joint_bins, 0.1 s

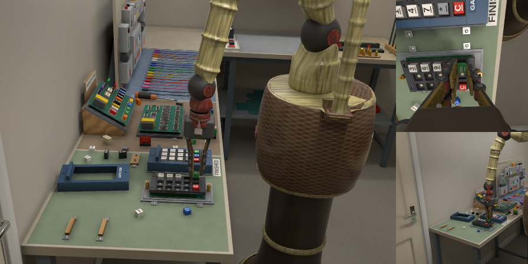R joints -36 21 43 103 0 13 120, 389 262 75, 1 0 -100, -99 -10 -1, 17. Torso joints 383. Base. Camera 284 1449 797, 8 -89 -44, -99 -11 5

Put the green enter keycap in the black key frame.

128 130 129 127 128 127 128 15 128 128 128 128
